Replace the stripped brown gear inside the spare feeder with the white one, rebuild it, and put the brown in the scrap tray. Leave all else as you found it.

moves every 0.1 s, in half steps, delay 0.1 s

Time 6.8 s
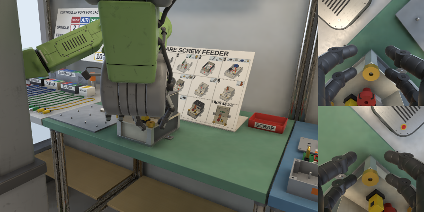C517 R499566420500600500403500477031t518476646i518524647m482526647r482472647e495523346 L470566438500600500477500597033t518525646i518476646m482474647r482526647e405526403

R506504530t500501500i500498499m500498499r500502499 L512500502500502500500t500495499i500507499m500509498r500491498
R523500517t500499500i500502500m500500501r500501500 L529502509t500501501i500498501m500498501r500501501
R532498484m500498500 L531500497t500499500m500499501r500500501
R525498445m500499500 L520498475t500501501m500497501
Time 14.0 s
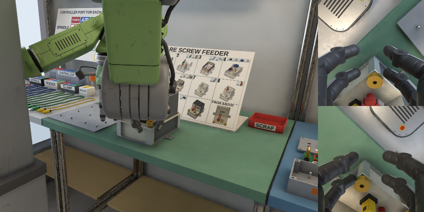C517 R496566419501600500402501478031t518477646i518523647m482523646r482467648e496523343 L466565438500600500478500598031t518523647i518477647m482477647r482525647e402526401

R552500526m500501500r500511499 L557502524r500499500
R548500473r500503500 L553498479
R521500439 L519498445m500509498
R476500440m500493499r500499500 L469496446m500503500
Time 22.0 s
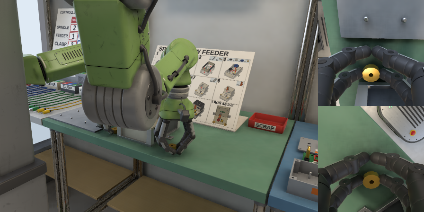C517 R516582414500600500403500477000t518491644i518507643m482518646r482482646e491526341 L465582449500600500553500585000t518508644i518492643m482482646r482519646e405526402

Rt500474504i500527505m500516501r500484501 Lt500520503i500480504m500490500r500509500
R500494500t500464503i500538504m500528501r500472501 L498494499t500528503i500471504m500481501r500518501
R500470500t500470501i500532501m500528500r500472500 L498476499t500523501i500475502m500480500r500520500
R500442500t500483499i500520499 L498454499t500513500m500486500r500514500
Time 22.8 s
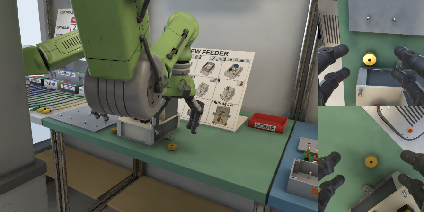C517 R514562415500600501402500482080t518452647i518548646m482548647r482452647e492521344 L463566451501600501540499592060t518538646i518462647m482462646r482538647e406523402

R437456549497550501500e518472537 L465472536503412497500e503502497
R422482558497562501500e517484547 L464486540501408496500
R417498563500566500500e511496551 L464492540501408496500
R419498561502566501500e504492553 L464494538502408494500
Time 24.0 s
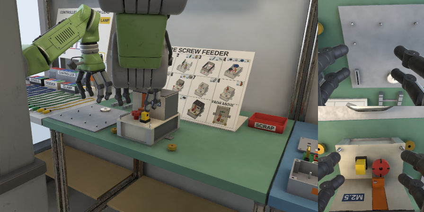C517 R488556435500600500415500553080t518452647i518548646m482548647r482452647e495515362 L448560468505600507418500557060t518538646i518462647m482462646r482538647e409527402

hold
Rt500491500i500509500m500509500r500491500
Rt500473497i500527497m500527497r500473497
Rt500457487i500544488m500544488r500456488
Rt500457481i500545482m500545482r500455482
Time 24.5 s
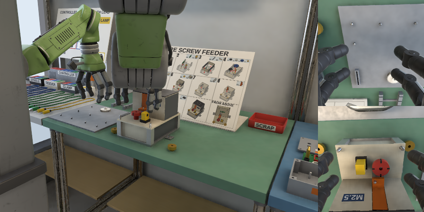C517 R488556435500600500415500553112t518435646i518563646m482563646r482437646e495515362 L448560468505600507418500557060t518538646i518462647m482462646r482538647e409527402

Ri500531484m500531484r500469484
Rt500488491
hold
Rt500493493
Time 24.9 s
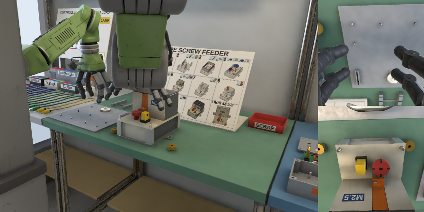C517 R488556435500600500415500553126t518403632i518601629m482601630r482399630e495515362 L448560468505600507418500557060t518538646i518462647m482462646r482538647e409527402

Rt500498497
R500502500t500502502i500497502m500497502r500503502
R504514506t500508507i500490505m500491505r500509505
R510526512t500512510i500487508m500488508r500512508
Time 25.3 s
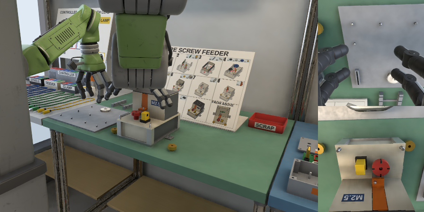C517 R488557435500600499415500553126t518402630i518598631m482599631r482401631e495516362 L448560468505600507418500557060t518538646i518462647m482462646r482538647e409527402

R511532515t500511509i500487509m500488508r500512508
R511534515t500512509i500488508m500489507r500511507
R508536512t500505504i500495504m500492505r500508505
R505538508t500505503i500494503m500493504r500507504
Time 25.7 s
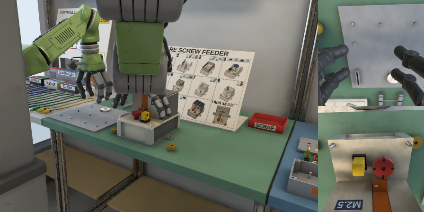C517 R491564438500600499415500553126t518414640i518585640m482586639r482414639e495519364 L448560468505600507418500557060t518538646i518462647m482462646r482538647e409527402

R503536503m500496502r500504502
R502530501t500506502i500491504m500492504r500508504
R501516498t500499499i500501499m500501500r500499500
Rt500502501i500497502m500496502r500504502
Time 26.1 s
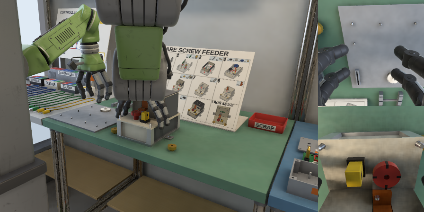C517 R491571440500600499415500553126t518420642i518579643m482579643r482421643e495522364 L448560468505600507418500557060t518538646i518462647m482462646r482538647e409527402

Rt500498500i500503499m500502499r500498499
Rt500501501i500499501m500497502r500503502
Rt500501501i500501500m500500501r500500501
R499502497t500507504i500495503m500494504r500506504
Rt500512504i500490504m500489503r500511503
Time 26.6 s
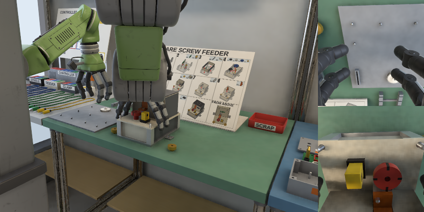C517 R491571439500600500415500553126t518419642i518580643m482579644r482421644e495522364 L448560468505600507418500557060t518538646i518462647m482462646r482538647e409527402

Rt500512503i500489503m500486502r500514502
Ri500491502m500489501r500511501
Rt500497499i500497501m500498501r500502501
R500498500t500504502i500480505m500480505r500519505
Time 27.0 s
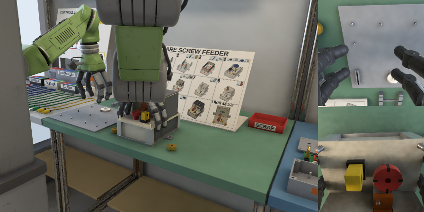C517 R491572439500600499415500553126t518429646i518572645m482571645r482429645e495522364 L448560468505600507418500557060t518538646i518462647m482462646r482538647e409527402

Rt500517505i500461506m500461506r500539506
Rt500529506i500449503m500448503r500553503
Ri500452502m500450502r500554502
Rm500451502
Rr500553502
hold
R501498498503500499500 Lt500497500i500503500m500503500r500497500
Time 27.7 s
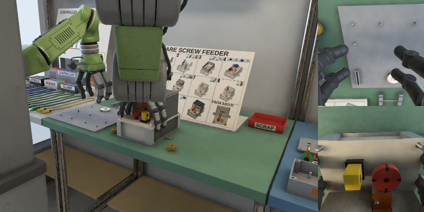C517 R491572440500600499415500553124t518428647i518568647m482568647r482429646e495522364 L448560468505600507418500557060t518538646i518462647m482462646r482538647e409527402

R501494496506500496500 Lt500495500i500505500m500505500r500495500
R501488496511500493500 Li500505500r500495500
R501476496510500495500 Lt500495500i500505500m500505500r500495500
R501464496508500496500 Lt500495500i500505500m500505500r500495500
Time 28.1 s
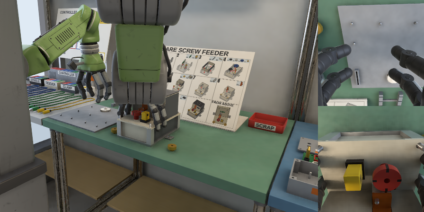C517 R491571439502600504415500553124t518429647i518568647m482569647r482430646e495523362 L448560468505600507418500557052t518534647i518466647m482466646r482534647e409527402

R501452498 Lt500499500i500501500m500501500r500499500
R501444496 Lt500496499i500506499m500506499r500493499
R507440494 Lt500499500i500502500m500502500r500498500
R515438489 L503498497499502502500t500497499i500504499m500504499r500496499
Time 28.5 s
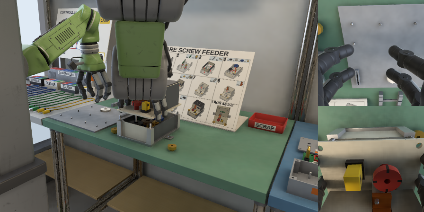C517 R492561439503600505415500553124t518429647i518568647m482568647r482430646e495520362 L448560468505600507418500557042t518529646i518471646m482471646r482528646e409527402

R536454477 L522496487498506506500t500494499i500509498m500508499r500492498
R558476464e502494484 L546496475495512509500t500500501i500499500m500500501r500501500e508476518
R571494454 L570494462491520512500i500498501m500498501
R573498453503500497500 L585492455488524515500t500503501
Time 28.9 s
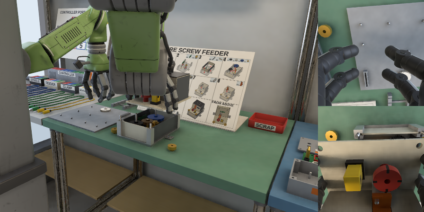C517 R501555434503600505415499553124t518429647i518568647m482569647r482430646e496518359 L455559464500600504422498562036t518527646i518475646m482474646r482525646e410524404

R574500451 L593490452487526517500
R573498453 L593490452485526516500i500499500
R573498453 L591490451484524515500
R571500454 L590490453484524513500
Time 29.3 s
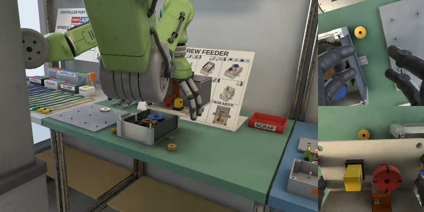C517 R519556422502600506415499553124t518429647i518568647m482568647r482430646e494518349 L476558453485599494437496578041t518529647i518471647m482471647r482529646e423513415

R567510457 L586496453483524511500
R560522460 L578504459483522511500
R542536473i500454503r500554502e486496486 L550518474489514507500
R520544486e490498488 L521528489
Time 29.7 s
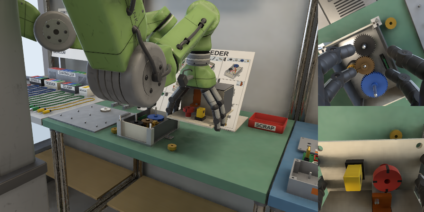C517 R531562415503600506415499553124t518429647i518568647m482568647r482430646e491518347 L492559445475596487450499586042t518529647i518471647m482471647r482529646e438505420

R504540495e493506489 L501522496
R496526499 L494508498499500497500
R496510500
hold
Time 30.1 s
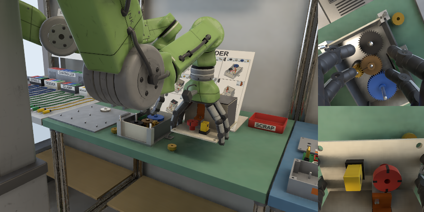C517 R532569414503600505415500553124t518429647i518568647m482569647r482430646e490519346 L492562444475596486450500587042t518529647i518471647m482471647r482529646e439508420

hold
hold
hold
R498494499503500497500
